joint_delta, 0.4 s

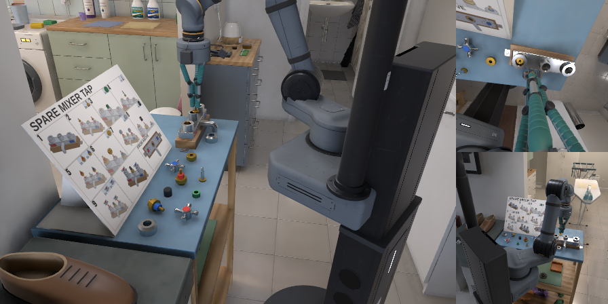R joints 20 -43 15 102 -20 74 -85, 511 79 131, -1 0 -100, 100 -5 -1, 4. Torso joints 736. Base. Camera -286 796 563, 58 -64 -50, -73 -68 2

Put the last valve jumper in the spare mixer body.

R536585588370479546365496 B500500500
